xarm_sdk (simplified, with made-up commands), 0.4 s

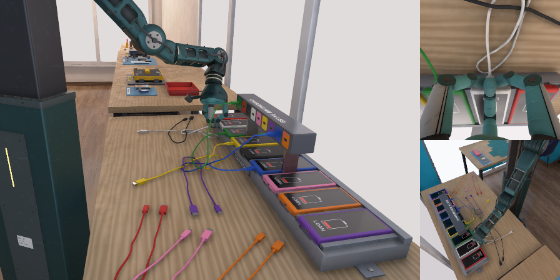R 386 -349 38, 8 -12 -99, 100 -1 8, 15, tips 0 -14 138, 14 8 138, 15 -8 120. Base. Camera -693 -624 412, 90 25 -36, 28 -96 4
arm.set_servo_cartesian([386.2, -349.4, 37.6, 175.4, 7.0, 88.7])
arm.set_gripper_position(84)
arm.move_thumb(0.0, -14.0, 137.7)
arm.move_index(13.8, 7.9, 137.6)
arm.move_middle(14.6, -8.4, 119.8)
base.move(0.0, 0.0, 0.0)

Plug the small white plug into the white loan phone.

arm.set_servo_cartesian([393.1, -359.0, 38.5, 175.1, 7.4, 88.6])
arm.set_gripper_position(69)
arm.move_thumb(0.0, 8.6, 116.9)
arm.move_index(-14.6, -8.0, 108.8)
arm.move_middle(14.7, -8.5, 119.8)
